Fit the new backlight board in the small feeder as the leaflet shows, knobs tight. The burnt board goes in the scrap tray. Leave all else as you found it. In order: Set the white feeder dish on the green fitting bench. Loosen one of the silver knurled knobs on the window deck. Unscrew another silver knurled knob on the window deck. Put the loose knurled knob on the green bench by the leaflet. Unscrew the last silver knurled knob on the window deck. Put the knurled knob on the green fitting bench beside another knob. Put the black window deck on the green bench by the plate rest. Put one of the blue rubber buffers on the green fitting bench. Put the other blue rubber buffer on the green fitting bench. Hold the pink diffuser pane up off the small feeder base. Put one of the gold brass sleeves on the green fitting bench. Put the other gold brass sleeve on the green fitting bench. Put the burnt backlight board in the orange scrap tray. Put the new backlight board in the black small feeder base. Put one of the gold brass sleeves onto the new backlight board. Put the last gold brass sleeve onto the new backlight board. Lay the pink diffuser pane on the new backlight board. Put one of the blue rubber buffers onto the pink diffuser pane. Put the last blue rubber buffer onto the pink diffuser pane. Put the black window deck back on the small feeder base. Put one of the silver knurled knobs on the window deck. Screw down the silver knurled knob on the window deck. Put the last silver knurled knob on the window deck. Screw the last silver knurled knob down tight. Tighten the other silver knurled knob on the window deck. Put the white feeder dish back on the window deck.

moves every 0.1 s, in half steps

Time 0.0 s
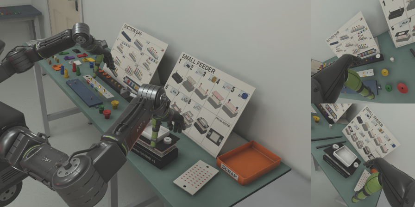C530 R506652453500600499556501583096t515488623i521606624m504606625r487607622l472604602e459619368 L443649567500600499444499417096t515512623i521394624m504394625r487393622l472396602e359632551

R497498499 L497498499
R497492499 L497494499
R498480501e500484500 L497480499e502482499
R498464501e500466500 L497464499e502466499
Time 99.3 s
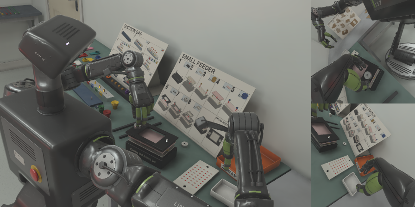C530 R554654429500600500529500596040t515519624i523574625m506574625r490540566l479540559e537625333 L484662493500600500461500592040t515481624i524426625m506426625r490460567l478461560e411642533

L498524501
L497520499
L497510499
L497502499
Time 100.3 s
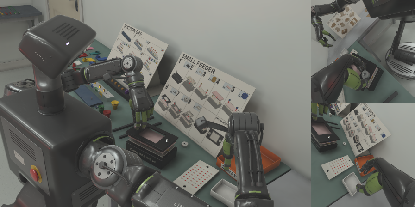C530 R554654429500600500529500596040t515519624i523574625m506574625r490540566l479540559e537625333 L484666493500600500460500592026t515473624i523431625m506432625r490460566l479461559e410644533

L498498501500492500500t500498500i500505500m500504500
L497498499500486500500t500496500i500505500m500504500
L497498499500470500500t501492498i499504499m500504498
L497498499502452499500t502480494i499509497m500510496r500500497l500500498
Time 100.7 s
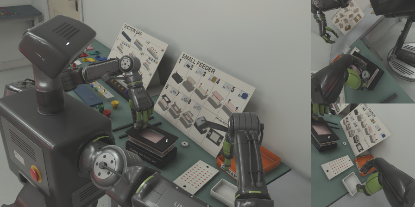C530 R554654429500600500529500596040t515519624i523574625m506574625r490540566l479540559e537625333 L484666493499600500448500586022t515472624i524435626m506435626r490460566l479461559e407644533

L497500499502432499500t504471489i498514495m499514494e451490509
L497498499499418498500t503474490i498513496m499513495r500500497l501500497
L497498499499412498500t503474490i498513495m500514494r500500497
L498498501499410498500t503476491i498513496m500513495l501499498
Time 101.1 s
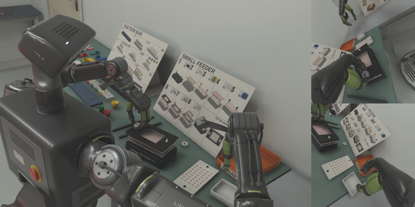C530 R554654429500600500529500596040t515519624i523574625m506574625r490540566l479540559e537625333 L484666493499600501411499545019t515470624i524436625m506436625r490460562l479461556e399642535

R498498501 L500498500499410498500t503478492i498512496m500512495r500500497l500500498
L500498500499410498500t503481494i498510497m499511496l500500498
L500498500499410498500t503483495i498509497m500510496r500499497l500500498
L501498502499408498500t503485496i498508498m500509497l500499498
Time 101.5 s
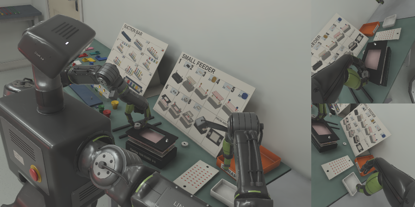C530 R554654429500600500529500596040t515519624i523574625m506574625r490540566l479540559e537624333 L484666493499600500401499488019t515470624i524436625m506436625r490460560l479460554e403641534

L501498502499410498500t502486496m500508497r500499498l500499498e578486489
L500498500500410500500t502486496i499507498m500507497r500499498e584454491
L498498501500410500500t502487497i499505499m500506498l500499499e587424484
L498498501500410500500t502488497m500505498r500499499l500499499e583416479
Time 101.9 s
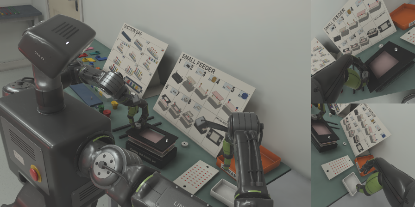C530 R554654429500600500529500596040t515519624i523574625m506574625r490540566l479540559e537624333 L484666493500600499429499429020t515471624i524436625m506436625r490459557l478459552e420632532

L499500503501410502500t502489497r499499499e580408469
L499500503501410502500t503489497i499504498r499498499e571398463
L498498504501408502500t503490498i499504499m499504499e563402457
L498498504500408500500t503489497m499505498e553424456
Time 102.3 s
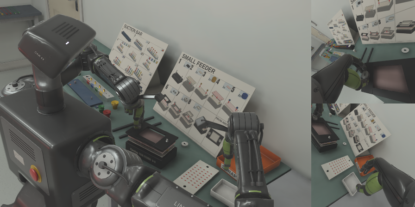C530 R554654428500600500529500596040t515519624i523574625m506574625r490540566l479540559e537624333 L484666493501600500496500400021t515472624i524437625m506436625r490457556l478458551e434613525

L498500504498408501500t503483495i499506498m500507497e544438457
L498500504498412501500e535434455
L498498504499422503500m500506498e528434454
L497500502499432503500t504481494i499507498m500507497e522400432
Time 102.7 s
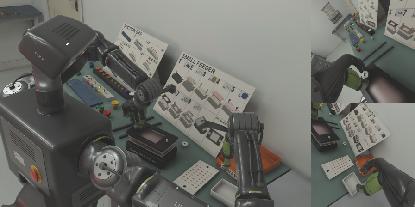C530 R554654428500600500529500596040t515519624i523574625m506574625r490540566l479540559e538624333 L484666493500600500555500417020t514472624i524437625m506437625r490457556l478458551e441599516

L495500503499442503500t504479494m500508497e518382411
L496498505500462500500t504478493i499508498e512420432
hold
Lt504479494i498507498
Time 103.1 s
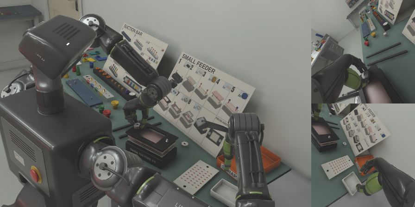C530 R554654428500600500529500596040t515519624i523574625m506574625r490540566l479540559e538624333 L484666493500600501576500435020t515472624i524438625m507437625r490457556l478458551e444583504

Lt504481494i498506498m499507497
Lt503486496i499504498m499505498
L498498504498512501500t501495499i500501500m500501500
L498498504498532501500t500501500i501499500m501499500
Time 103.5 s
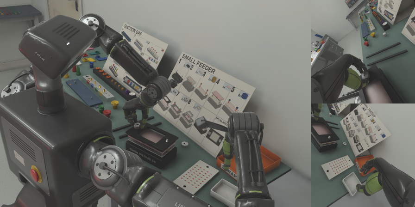C530 R554654428500600500529500596040t515519624i523574625m506574625r490540566l479540559e538624333 L484666493500600500575500434020t514473624i523438625m506438625r490457556l478458551e443582504

L498500504500566500500t500502500i501497500m501496500
L498500501498596501500t500503500i501494500m501494500e469476507
L496500498499610503500t500503499i500493500m500493500r500502504l501502502
L495498496499616503500r500501503l500501503e443500545
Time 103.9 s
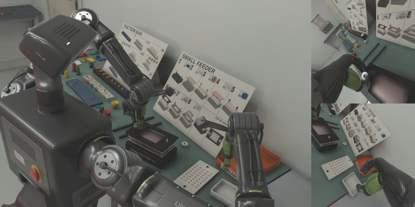C530 R554654429500600500529500596040t515519624i523574625m506574625r490540566l479540559e538624333 L484666494500600500521500402032t515478624i524432625m507431625r490458557l478459551e437578506

L497498495498616501500r500502507l501502506
L499498498499614498500t500499500r500500504
L499498498500614500500r500500504l500500502
L498498497500614500500r500500502l500500502
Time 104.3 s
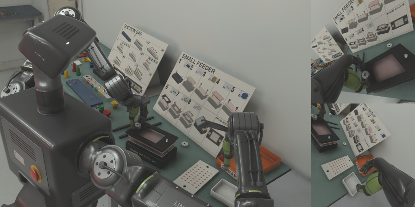C530 R554654429500600500529500596040t515519624i523574625m506574625r490540566l479540559e537624333 L484666493500600500440500420034t515478624i524430625m507429625r490459563l478461557e419582519

L496498498500608500500r500500502e397530547
L497498499500602500500
L498498501500588500500r500500501l501500501
L498500501497572499500r500501501e456510508
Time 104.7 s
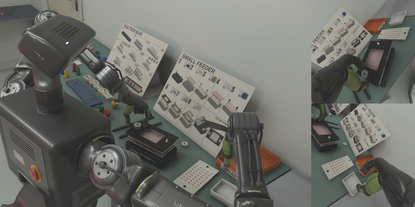C530 R554654429500600500529500596040t515519624i523574625m506574625r490540566l479540559e537624333 L484666493499600501402499482033t515478624i524430625m507429625r490459565l478461559e401588527

L498498501497564499500
L501496502499560498500r500501501e479522511
L501496502499558498500e481558526
L499498503500560500500
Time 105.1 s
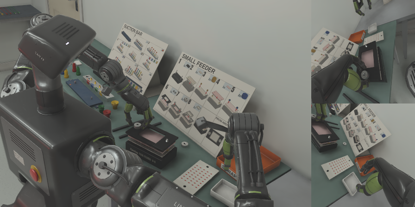C530 R554654428500600500529500596040t515519624i523574625m506574625r490540566l479540559e537625333 L484666493500600500404500527033t515478624i524430625m507429625r490460566l479461559e396593530

L496500505500562500500
L497500502500564500500
L497500499500574500500
L497498499500586500500
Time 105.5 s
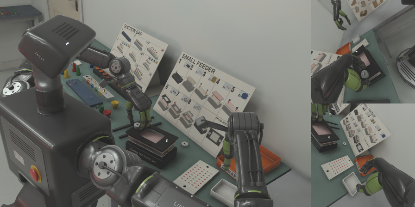C530 R554654429500600500529500596040t515519624i523574625m506574625r490540566l479540559e537625333 L484666493500600500428499569033t515478624i524430625m507429625r490460566l479461559e398606534

L498498501500598500500e566546504
L499500503500606500500
L500500500500612500500e598520484
L498500501501616502500
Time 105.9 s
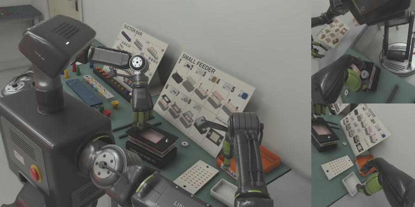C530 R554654429500600500529500596040t515519624i523574625m506574625r490540566l479540559e537624333 L484666493500600500496500600033t515478624i524430625m507429625r490460566l479461559e414614534

L498498501501616502500e601504466
L498498501503614501500
L498498501503584501500
L498498501503540501500
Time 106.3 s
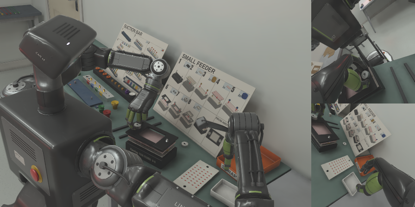C530 R554654429500600500529500596040t515519624i523574625m506574625r490540566l479540559e537625333 L484666493500600499566501575033t515478624i524430625m507429625r490460566l479461559e432616527

hold
hold
hold
hold
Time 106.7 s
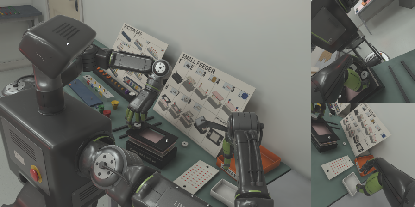C530 R554654429500600500529500596040t515519624i523574625m506574625r490540566l479540559e538624333 L484666493500600500570500572033t515478624i524430625m507429625r490460566l479461559e433615526

L497498499500498500500t500496501i500503501m500504501
L497498499500496500500
L496500500500492500500t500496500i500504500m500505500
L496500500500488500500t500495500i500505500m500505500e490492504
